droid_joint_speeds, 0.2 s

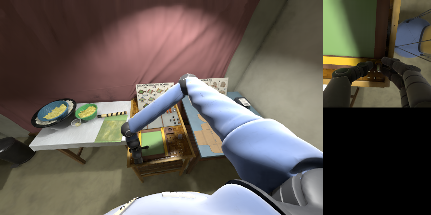R joints 78 4 -120 109 -64 -21 14, 475 111 49, 1 0 -100, -100 1 -1, 20, tips 0 -22 176, 15 21 178, -15 21 178. Torso joints 872. Base. Camera 137 -15 935, 69 -11 -72, -16 -99 0

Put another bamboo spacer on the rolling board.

[0.13, -0.01, 0.02, 0.12, -0.03, 0.08, 0.11, 0.87, 0.000, 0.000, 0.000, 0.000, 0.000, 0.000, 0.000, 0.000, 0.000, 0.001, 0.000, 0.000, 0.00]
